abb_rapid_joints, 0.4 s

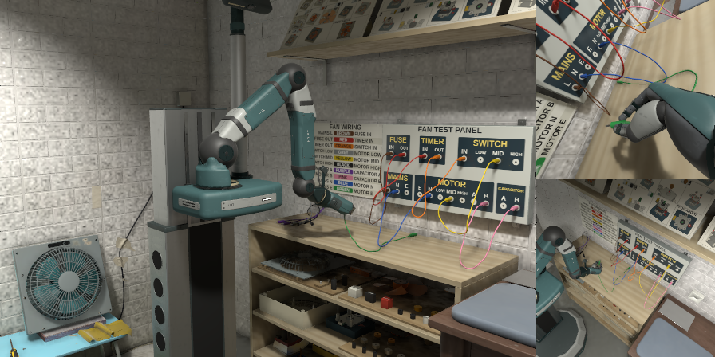R joints -79 43 135 -58 103, 133 517 114, -43 86 -28, 85 27 -45, 2, tips 16 34 124, 16 56 125, 7 45 64. Torso joints 660. Base. Camera 1241 -838 457, -75 65 -14, 66 75 -1
MoveAbsJ [-78.7,43.1,135.1,-58.4,102.6], vmax, fine, tool0;
g_MoveTo 1.6;
Set_thumb [15.9,33.9,124.0];
Set_index [16.3,56.3,125.2];
Set_middle [6.6,44.8,63.6];
Set_torso [660.2];
Set_base [0.0,0.0,0.0];

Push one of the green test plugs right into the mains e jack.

MoveAbsJ [-73.9,33.1,139.5,-45.5,115.6], vmax, fine, tool0;
g_MoveTo 0.0;
Set_thumb [16.8,40.9,122.0];
Set_index [17.2,49.6,123.0];
Set_middle [6.6,44.8,63.5];
